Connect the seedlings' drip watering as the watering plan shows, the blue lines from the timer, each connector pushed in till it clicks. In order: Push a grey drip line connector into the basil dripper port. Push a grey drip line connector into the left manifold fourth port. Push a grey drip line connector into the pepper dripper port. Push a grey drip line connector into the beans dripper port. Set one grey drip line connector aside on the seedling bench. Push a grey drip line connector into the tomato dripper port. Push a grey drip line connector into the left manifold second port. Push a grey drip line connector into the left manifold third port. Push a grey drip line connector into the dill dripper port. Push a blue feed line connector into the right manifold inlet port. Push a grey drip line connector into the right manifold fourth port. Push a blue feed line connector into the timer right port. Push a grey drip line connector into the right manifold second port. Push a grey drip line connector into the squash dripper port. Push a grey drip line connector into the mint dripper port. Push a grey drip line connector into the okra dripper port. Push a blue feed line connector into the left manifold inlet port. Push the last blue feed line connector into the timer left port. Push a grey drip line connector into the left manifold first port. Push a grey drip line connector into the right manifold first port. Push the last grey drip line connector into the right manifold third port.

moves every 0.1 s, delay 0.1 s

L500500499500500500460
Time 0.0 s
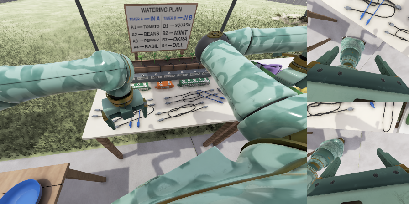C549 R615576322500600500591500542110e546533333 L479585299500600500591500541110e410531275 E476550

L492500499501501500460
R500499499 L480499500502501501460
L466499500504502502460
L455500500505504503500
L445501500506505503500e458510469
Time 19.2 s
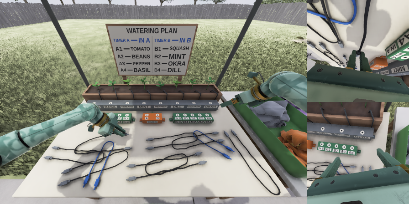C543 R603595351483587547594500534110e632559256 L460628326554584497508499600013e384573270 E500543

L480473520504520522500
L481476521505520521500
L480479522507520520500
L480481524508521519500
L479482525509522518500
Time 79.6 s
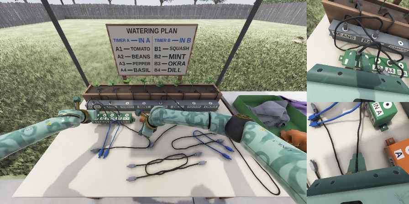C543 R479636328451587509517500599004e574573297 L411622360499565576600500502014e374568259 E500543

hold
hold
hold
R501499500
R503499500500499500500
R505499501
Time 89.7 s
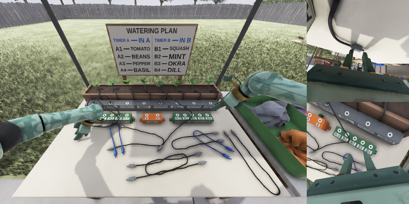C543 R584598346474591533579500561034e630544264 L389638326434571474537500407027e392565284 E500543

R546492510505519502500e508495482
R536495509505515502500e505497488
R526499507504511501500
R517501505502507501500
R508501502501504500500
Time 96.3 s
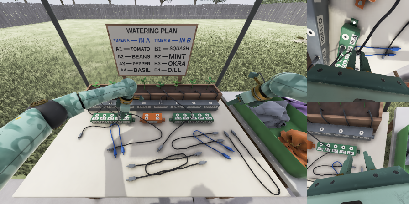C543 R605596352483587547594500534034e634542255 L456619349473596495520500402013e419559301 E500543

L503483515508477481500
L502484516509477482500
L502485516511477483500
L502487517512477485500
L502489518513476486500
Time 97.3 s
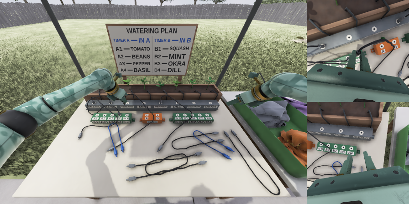C543 R605596352483587547594500534034e634542255 L457605367520591537588500452013e400562291 E500543

L497501521518477495500
L496504521517478497500
L496511520515481498500
L497517519512484499500
L498519513508490500500
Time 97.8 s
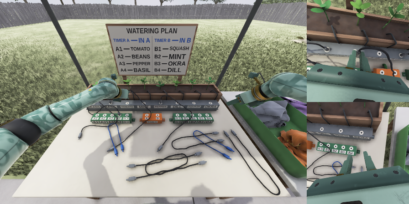C543 R605596352483587547594500534034e634542255 L456606379507574567600500490013e401569289 E500543

L499517508504495501500
L499511504
L500505501
hold
hold
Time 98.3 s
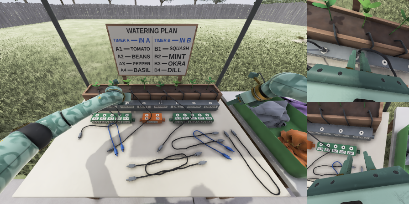C543 R605596352483587547594500534034e634542255 L455613383500569572600500500013e406574290 E500543

hold
hold
L500503499
L500506498
L501508498
L501508499
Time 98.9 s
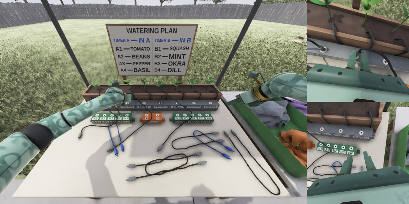C543 R605596352483587547594500534034e634542255 L455615383500569572600501500013e406574289 E500543

L500508499
L499508499
L499507499
L500506499
L500511499500500499500
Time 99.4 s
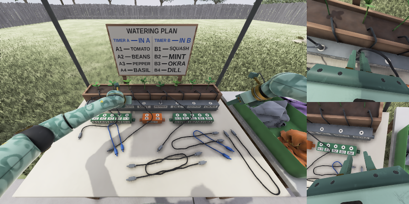C543 R605596352483587547594500534034e634542256 L455618383500569573600501500013e407576289 E500543

L500516499
L500520500
L500523500
L500522499
hold
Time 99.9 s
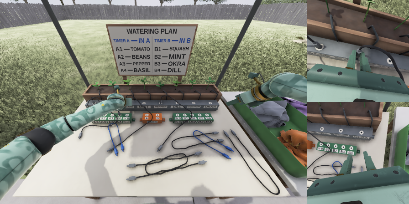C543 R605596352483587547594500534034e634542256 L455621383500566575600500500013e407578288 E500543

L501510498
L501506498
L501503498
L501501498
hold
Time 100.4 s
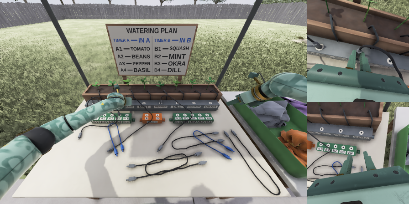C543 R605596352483587547594500534034e634542255 L455621383500568573600500500013e407577288 E500543

hold
hold
L500503499500500500500
L500506499
L500510499500500500500
L500514500
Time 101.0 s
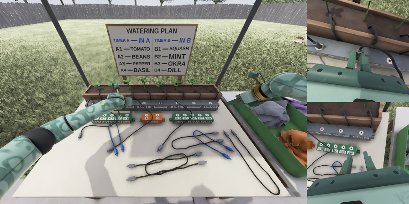C543 R605596352483586547594500534034e634542256 L455621383500567574600500500013e407578288 E500543

hold
hold
hold
hold
L500511500
L500508500
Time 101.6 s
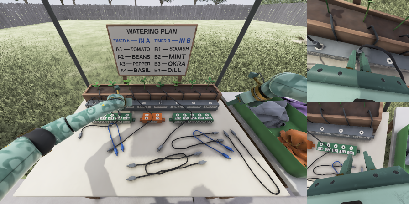C543 R605596352483586547594500534034e634542256 L455621384500566575600500500013e407578288 E500543

L500505500497500500500
L500504500
L500503499
hold
hold
hold
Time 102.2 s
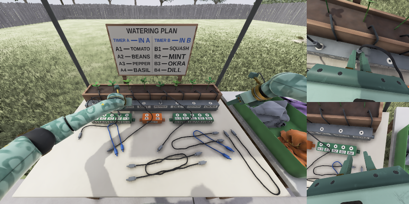C543 R605596352483587547594500534034e634542256 L455621383500567574600500500013e407578288 E500543

L500502501495500500500
L500502502491500500500e505490509
L500504501
L500507500
L499511500
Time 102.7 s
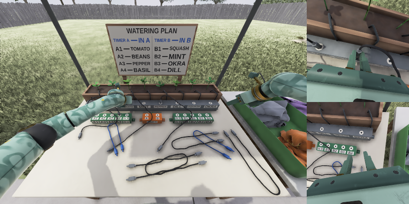C543 R605596352483587547594500534034e634542256 L455621383500572569600500500013e408575290 E500543

L499513500
L499514500497500500500
hold
L500511500
L500507499
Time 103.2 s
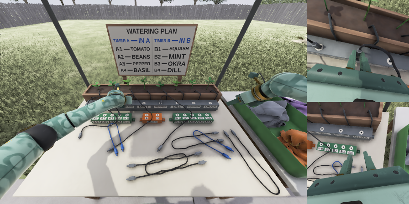C543 R605596352483586547594500534034e634542256 L455621384500571570600500500013e408576290 E500543

L500505499
L500503499
hold
hold
L500502500494500500500
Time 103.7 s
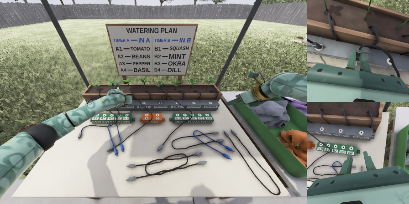C543 R605595352483587547594500534034e634542256 L455621383500573569600500500013e408575290 E500543

L500502501490500500500
L500504501
L500507500
L500510500499500500500
L500513499
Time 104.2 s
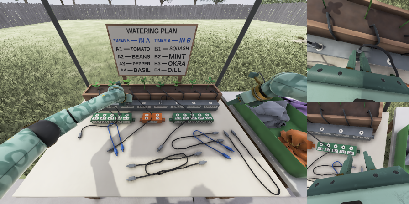C543 R605595352483586547594500534034e634542256 L455621384500578563600500500013e411574293 E500543

hold
L499513499
L499510499
L500507499
L500504499
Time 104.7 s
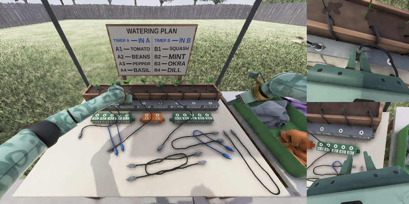C543 R605596352483587547594500534034e634542256 L455621384500578563600500500013e411574292 E500543

L500503499
L500502499
hold
hold
L500502496514500500500
L500501493526500500500
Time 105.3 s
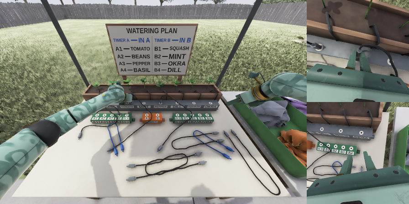C543 R605595352483587547594500534034e634542255 L455621384499579562600501500013e411574292 E500543

L500503492521501499500
L500507495
L501510498
L500513498
L500514498
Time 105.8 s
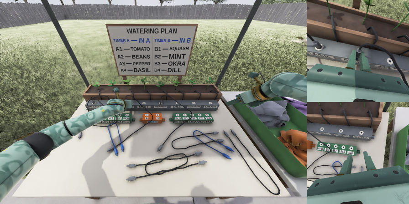C543 R605595352483586547594500534034e634542256 L455621383500558581600500500013e406581286 E500543

L500514498497500500500
L500511498e501498502
L500508498
L500505498
L500504498
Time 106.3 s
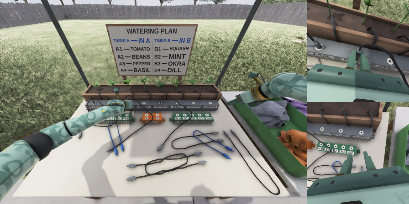C543 R605596352483587547594500534034e634542256 L455621383500558582600500500013e405580286 E500543

L500503498
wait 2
L500501499499500500500
L500498500500500500500
L500498501
L500497502
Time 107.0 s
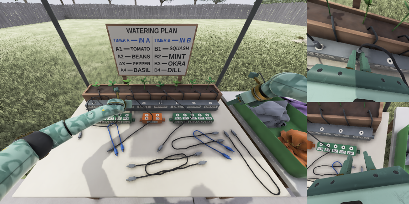C543 R605596352483587547594500534034e634542255 L455621382500559581600500500013e405580285 E500543

hold
hold
L500500500501500500500
hold
hold
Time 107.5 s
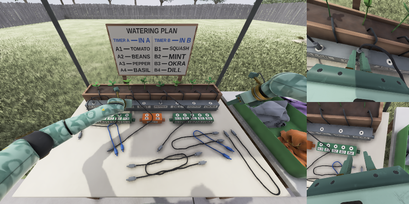C543 R605596352483587547594500534034e634542255 L455620383500559581600500500013e406580286 E500543

hold
L500501500
L500503500
L500504499
L500504499
L500506499
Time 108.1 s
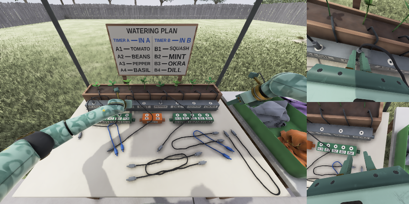C543 R605596352483587547594500534034e634542255 L455621383500558581600500500013e406580286 E500543

L500506499
L500500500500500500500
hold
hold
hold
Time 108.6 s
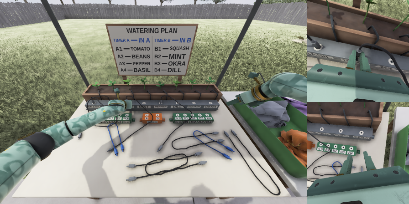C543 R605596352483587547594500534034e634542255 L455622383499558581600500500013e406581285 E500543

hold
hold
L500498499500500500510
L501498499500500499509
hold
hold
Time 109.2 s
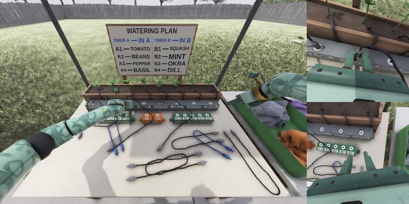C543 R605596352483587547594500534034e634542255 L455622383500558581600500500022e406580285 E500543

hold
L500499499500501500500
L500496499
L500494500
L500493500
L500495500
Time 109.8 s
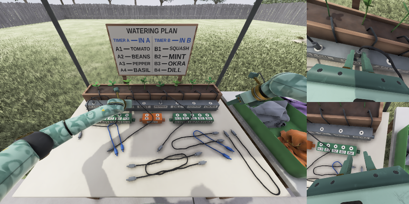C543 R605596352483587547594500534034e634542255 L456620383501558581600500499022e406580285 E500543

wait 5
L499500499
hold
hold
L500500500500500500478
hold
L500500501
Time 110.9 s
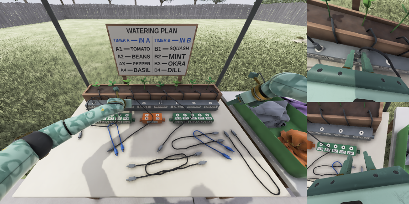C543 R605596352483587547594500534034e634542255 L455620383501558581600500499022e405580285 E500543

hold
hold
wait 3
L499502501
L499505501
L499508501500499501500
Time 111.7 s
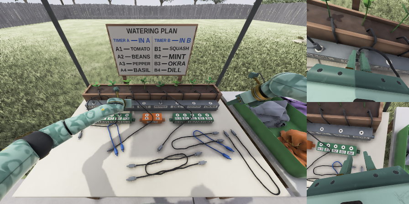C543 R605596352483587547594500534034e634542256 L455620384501558581600500499013e405580286 E500543

L499511501
L499514501
L499517501
hold
hold
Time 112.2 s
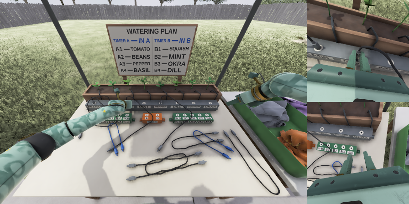C543 R605596352483586547594500534034e634542256 L455622384500557582600500500013e407581286 E500543

L500509500
L500505500
L500502500
L500500500
hold
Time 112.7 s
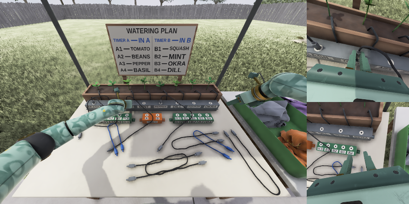C543 R605596352483587547594500534034e634542256 L455621384500558581600500500013e406581285 E500543

hold
L500500500500500500521
hold
hold
hold
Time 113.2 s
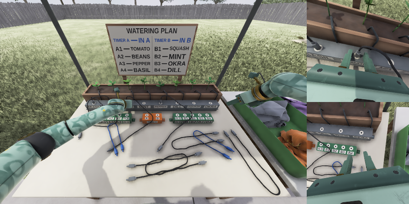C543 R605596352483587547594500534034e634542255 L455622384500558581600500500034e407581285 E500543

L500498498
L500495494
L499492489
L497486479499500500500e484495493
L494481470497500500500
L484479461491500500500
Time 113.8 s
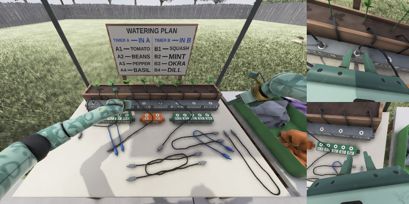C543 R605596352483587547594500534034e634542255 L455618379500559581600500500034e403580283 E500543

L472481454484500500500
L460486453476500500500
L452493456471500500500e465466485
L448499459468500500500
L448504463467500500500
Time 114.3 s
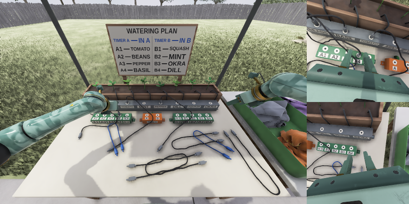C543 R605596352483587547594500534034e634542256 L439611357500581559600501500034e385569275 E500543

L449507467467499500500
L450509469467499500500
L452511471467500500500
L453513472467500500500
L457516476469500500500
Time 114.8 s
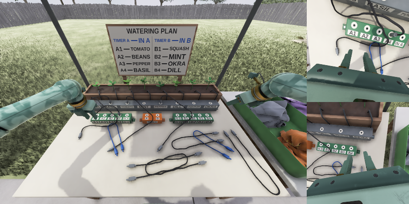C543 R605596352483587547594500534034e634542256 L413615340499600506600501499034e379560273 E500543

L462519479471500500500
L470521483475500500500
L477522487479500500500
L486520492485500501500
L493517495490500501500
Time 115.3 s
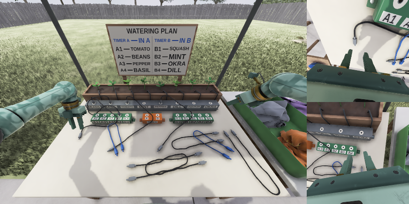C543 R605596352483587547594500534034e634542255 L395625330500591459600499499034e387561282 E500543

L497511497494500501500
hold
hold
hold
L500501500501497500494
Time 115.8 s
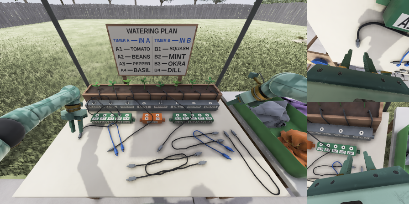C543 R605596352483587547594500534034e634542256 L393630329499586450600500499034e394564286 E500543

L499503500501494500500
L497505500500491500500
L497507500500490500500
L498510500500491500500
L497513499501492501500
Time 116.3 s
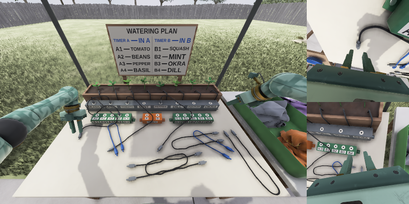C543 R605596352483587547594500534034e634542256 L392633329505587450599500510028e395565287 E500543

L498514499501494500500
L499512500500497500500
L500509500
L500507500
L500504500
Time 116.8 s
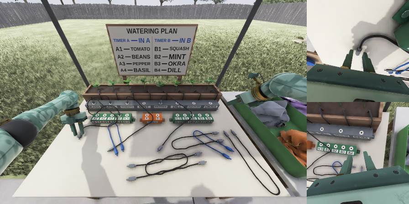C543 R605596352483587547594500534034e634542255 L392639329509587451598500519028e399568288 E500543

hold
L500500500
hold
hold
L500500500501499500472
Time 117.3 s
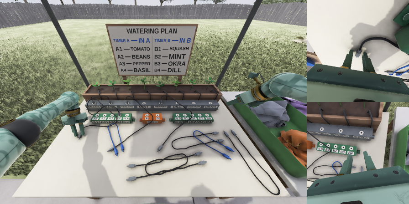C543 R605596352483587547594500534034e634542256 L392640329509587451598500519028e400568289 E500543

hold
L500501499
L500499500
L501491501504500500500
L502481503509501501500
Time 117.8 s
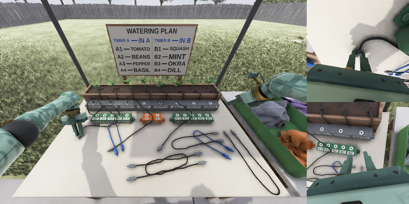C543 R605596352483587547594500534034e634542255 L392640329509587452598500520014e399568288 E500543

L503472504515501503500
L507469507519501503500
L511469511523502503500
L514472514526503504500
L516475515527503504500
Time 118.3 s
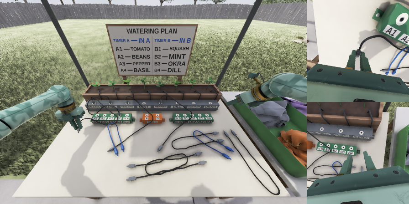C543 R605596352483587547594500534034e634542256 L395626334503598483599500517014e381561274 E500543

L517479516527503503500
L518482517528504503500
L519484518528504503500
L520487518528504503500
L520489519528504502500
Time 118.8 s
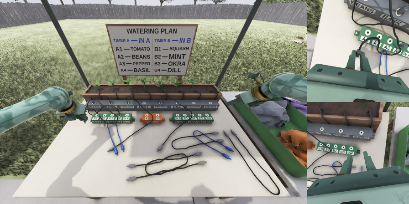C543 R605596352483587547594500534034e634542256 L404616343496595532599500511014e372558262 E500543

L520491520528504502500
L521494520528505502500
L521498520527505501500
L520501521525504501500
L518507520522503501500
